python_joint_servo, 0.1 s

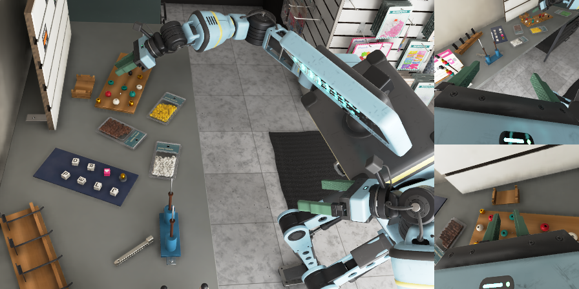R joints 134 74 -93 88 -112 43 31, 688 -539 880, 81 -9 -58, -12 -99 -1, 28. L joints 115 61 -15 141 103 -84 17, 378 191 1072, 60 -62 -50, -79 -53 -30, 110. Torso joints 230. Base. Camera 830 684 1832, -27 -64 -72, -95 28 11
right.servo_j([2.342, 1.291, -1.618, 1.531, -1.963, 0.758, 0.538])
right.gripper.move(0.028)
left.servo_j([2.006, 1.070, -0.257, 2.465, 1.792, -1.475, 0.298])
left.gripper.move(0.110)
torso.move(0.230)
base.move(0.000, 0.000, 0.000)

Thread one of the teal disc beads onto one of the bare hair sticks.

right.servo_j([2.324, 1.266, -1.621, 1.547, -2.118, 0.813, 0.744])
